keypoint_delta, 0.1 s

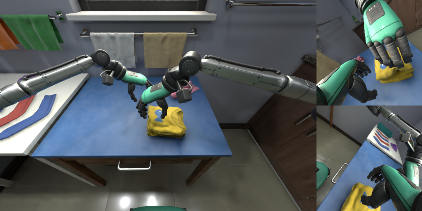R -17 328 272, 3 100 -1, -99 3 10, 52, tips 15 13 124, 21 80 125, 4 80 125, -12 81 121, -28 83 109. L -71 343 389, 10 100 2, -95 10 -28, 52, tips 15 -14 124, 21 -80 125, 4 -80 125, -12 -80 122, -28 -82 109. Base. Head 0 33. Camera 1218, 0 71 70, 100 0 0

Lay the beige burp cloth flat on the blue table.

R523488509499502488492500504t500500500i500500500m500500500r500500500l500501500 L489492508500499488504498504t500500500i500500500m500500500r500500500l500500500 B500500500
